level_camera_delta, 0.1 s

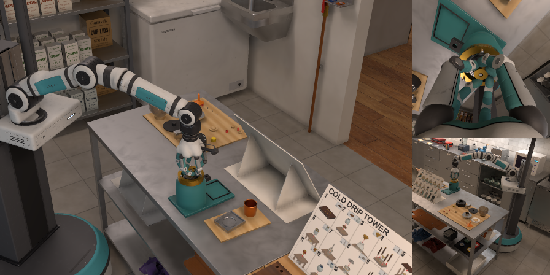R -47 1204 1636, 0 100 0, -98 0 -20, 26, tips 0 -20 146, 14 -19 145, 20 -2 140, 7 21 141, -15 14 141. Base. Camera 2146, 1 54 84, 100 -1 0

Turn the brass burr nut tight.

R500500500500500500511t500493500i507504501m502518505r486504504l488483505 B500500500
